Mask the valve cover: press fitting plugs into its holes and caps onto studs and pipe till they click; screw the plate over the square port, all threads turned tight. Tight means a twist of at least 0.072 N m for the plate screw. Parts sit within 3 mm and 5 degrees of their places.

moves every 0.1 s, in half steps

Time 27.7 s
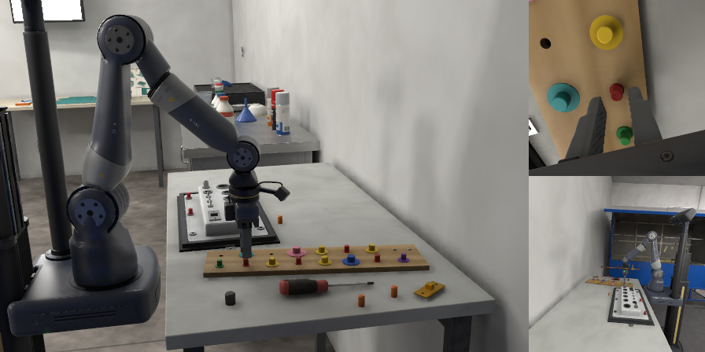C515 R488623535499600500516500401024e430504535

hold
R498512499
R498522499
R498526499
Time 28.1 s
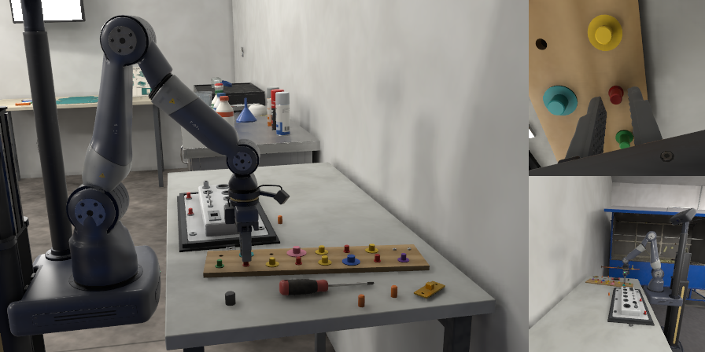C515 R487626534499600500516500401024e432504535

R499522502
R499514502
hold
hold
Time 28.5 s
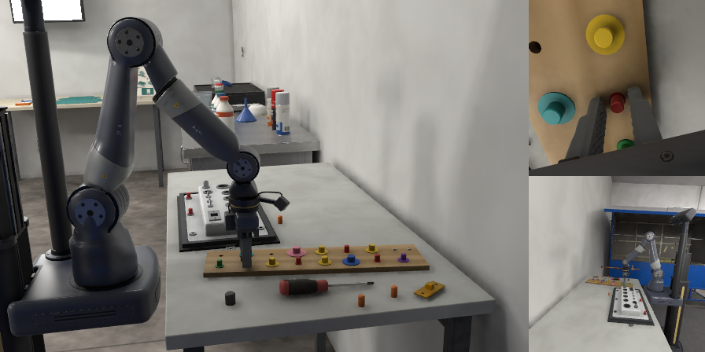C515 R488629535500600500516500401024e435505535

R499500497501500498476
hold
R498500499500500500500
hold
